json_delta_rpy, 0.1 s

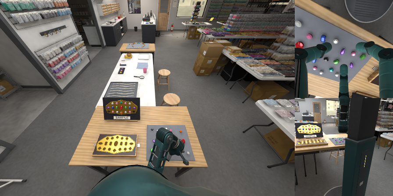R 244 -238 139, 0 0 -100, 40 92 0, 55, tips 0 -36 153, 31 18 153, -31 18 153. Base. Head -19 45. Camera 107 -27 833, 67 -23 -71, -33 -94 0

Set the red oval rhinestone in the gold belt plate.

{"arm": {"position": {"x": 3.3, "y": -8.6, "z": 2.0}, "rotation": {"roll": 0.0, "pitch": 0.0, "yaw": 1.5}}}
